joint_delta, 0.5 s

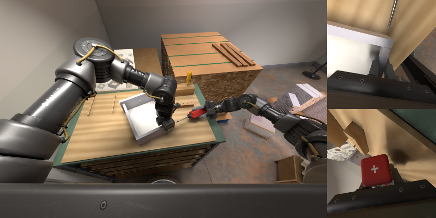R joints 50 48 -64 84 -49 29 161, 539 -205 943, 8 88 -47, -63 -33 -71, 42. L joints 96 -4 -114 102 -65 2 -47, 425 -8 957, 0 0 -100, -88 -47 0, 15. Torso joints 825. Base. Head 0 52. Camera 127 -1 1514, 61 0 -79, 0 -100 0

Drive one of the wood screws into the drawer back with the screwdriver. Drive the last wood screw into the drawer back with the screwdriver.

R554509464496489510465490 L495489506474493502547485 T501 B500500500
